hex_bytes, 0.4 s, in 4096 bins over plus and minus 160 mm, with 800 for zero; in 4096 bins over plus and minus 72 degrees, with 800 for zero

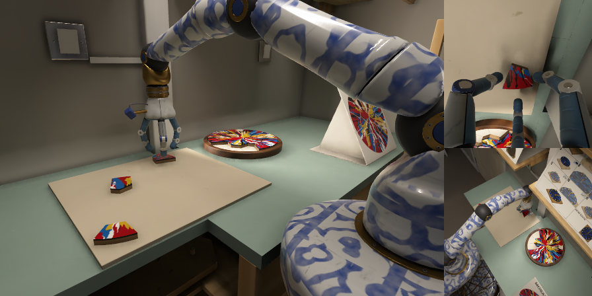R -174 246 724, 1 100 0, -31 0 95, 59, tips 0 -38 146, 33 19 147, -32 19 147. Base. Camera 294, 0 32 95, 100 -1 0

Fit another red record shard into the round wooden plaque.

82080282080180081194F800800800800800800800800800800800800
